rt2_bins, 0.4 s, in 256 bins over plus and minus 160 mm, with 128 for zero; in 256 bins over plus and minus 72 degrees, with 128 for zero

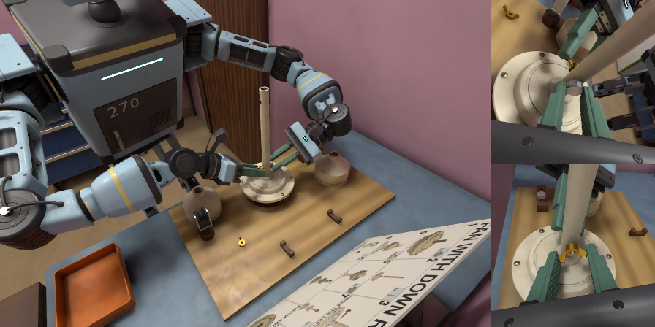R 491 111 107, 36 81 -47, 92 -22 33, 32. L 505 166 107, -39 -81 -44, -89 22 40, 19. Base. Camera 854 -230 575, -58 48 -66, 69 72 -7

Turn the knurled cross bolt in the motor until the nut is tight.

0 129 127 128 138 167 130 255 128 128 128 109 60 135 230 128 128 128
